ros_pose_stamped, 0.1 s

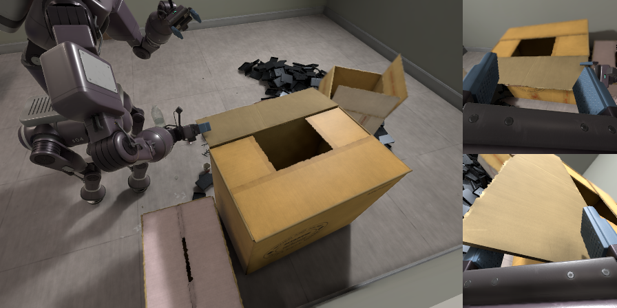R 586 -295 544, 99 11 -1, 8 -75 66, 94. L 606 -9 859, 38 -92 -7, -86 -32 -40, 94. Camera 493 -1018 1254, 18 59 -79, 96 -29 0
right_pose: {position: {x: 0.5856, y: -0.2953, z: 0.5442}, orientation: {x: 0.649, y: 0.285, z: 0.672, w: 0.213}}
right_gripper: {position: 0.0940}
left_pose: {position: {x: 0.6060, y: -0.0086, z: 0.8587}, orientation: {x: 0.512, y: -0.525, z: 0.631, w: 0.255}}
left_gripper: {position: 0.0940}

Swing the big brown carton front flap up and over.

right_pose: {position: {x: 0.5870, y: -0.2955, z: 0.5581}, orientation: {x: 0.669, y: 0.228, z: 0.691, w: 0.155}}
left_pose: {position: {x: 0.6059, y: -0.0086, z: 0.8589}, orientation: {x: 0.512, y: -0.525, z: 0.631, w: 0.255}}
